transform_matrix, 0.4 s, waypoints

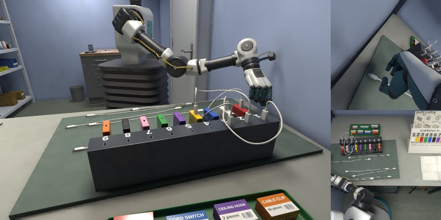R 634 -357 69, -1 -1 -100, 43 -90 0, 8, tips 17 31 106, 18 64 108, 6 43 74, -10 40 66, -21 39 60. Base. Camera 478 -1118 347, -25 89 -39, 96 26 -2
matrix: 0.905 0.426 -0.007 0.634 0.426 -0.905 -0.007 -0.357 -0.009 0.003 -1.000 0.069; gripper: 0.008; thumb: 0.017 0.031 0.106; index: 0.018 0.064 0.108; middle: 0.006 0.043 0.074; ring: -0.010 0.040 0.066; little: -0.021 0.039 0.060
base: 0.000 0.000 0.000

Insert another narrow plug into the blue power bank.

matrix: 0.886 0.464 0.005 0.639 0.464 -0.886 -0.007 -0.356 0.001 0.009 -1.000 0.009; ring: -0.010 0.040 0.067
